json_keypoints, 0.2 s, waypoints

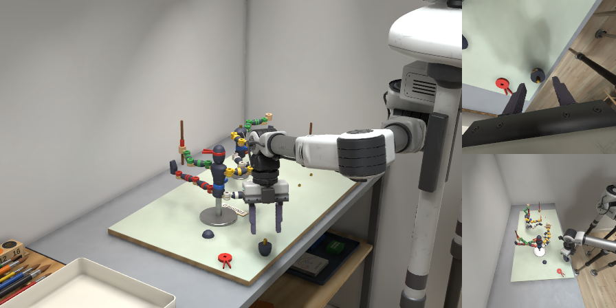R 482 260 93, -16 13 -98, -68 -73 1, 53. Base. Camera -317 1373 866, 59 -71 -38, -77 -64 1
{"arm": {"points": [500.6, 243.9, 210.2, 507.0, 286.7, 92.4, 457.0, 233.3, 93.1]}, "base": [0.0, 0.0, 0.000]}

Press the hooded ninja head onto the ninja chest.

{"arm": {"points": [508.0, 253.0, 209.9, 499.2, 296.6, 92.6, 469.3, 229.9, 92.8]}, "base": [-0.1, 0.1, 0.000]}
